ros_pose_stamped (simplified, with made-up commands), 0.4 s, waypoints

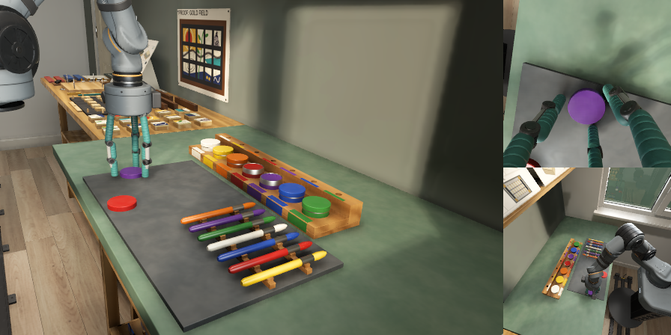R 447 139 825, -1 1 -100, 52 86 0, 66. Base. Camera 183 -732 1158, 54 77 -34, 83 -56 5
pose: {position: {x: 0.4470, y: 0.1391, z: 0.8254}, orientation: {x: -0.268, y: -0.963, z: -0.002, w: 0.004}}
gripper: {position: 0.0657}
base: {forward: 0.0000, left: 0.0000, turn_left: 0.000}

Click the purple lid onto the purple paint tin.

pose: {position: {x: 0.4467, y: 0.1389, z: 0.8254}, orientation: {x: -0.268, y: -0.963, z: -0.002, w: 0.003}}
gripper: {position: 0.0257}
